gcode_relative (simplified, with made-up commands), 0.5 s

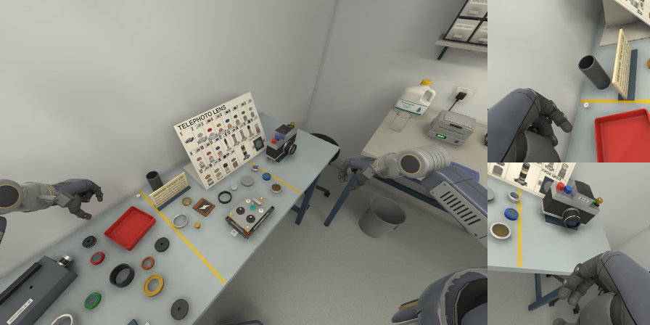R 484 -398 192, 0 0 -100, 99 17 0, 21, tips 14 29 124, 23 64 125, 7 65 125, -10 40 66, -21 39 60. L 482 401 192, 0 0 -100, -99 16 0, 28, tips 15 -17 124, 15 -76 126, 7 -44 74, -10 -40 66, -21 -39 59. Base. Camera 114 -9 701, 70 -8 -71, -11 -99 0

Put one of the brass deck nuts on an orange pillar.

T2 G91 G1 X-8.5 Y15.2 Z-14.0 A1.4 B-0.2 C7.4 S35.1
T2 M100 (thumb) -0.1 4.6 0.4
T2 M100 (index) 0.1 -5.1 -0.5
